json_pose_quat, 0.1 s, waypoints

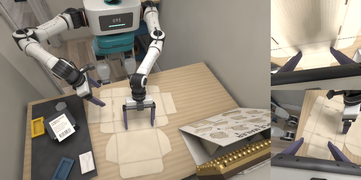R 525 -192 97, -1 40 -91, 100 2 0, 110. L 717 -30 20, 49 -8 -87, 17 99 1, 128. Base. Camera 938 -168 751, -50 21 -84, 31 95 6
{"right": {"position": [0.525, -0.192, 0.097], "rotation": [0.147, -0.687, -0.697, -0.145], "gripper": 0.110}, "left": {"position": [0.717, -0.030, 0.020], "rotation": [0.258, 0.084, 0.962, -0.018], "gripper": 0.128}, "base": [0.000, 0.000, 0.000]}

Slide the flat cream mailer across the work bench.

{"right": {"position": [0.526, -0.192, 0.097], "rotation": [0.144, -0.681, -0.703, -0.146]}, "left": {"position": [0.716, -0.029, 0.011], "rotation": [0.256, 0.077, 0.963, -0.016]}}
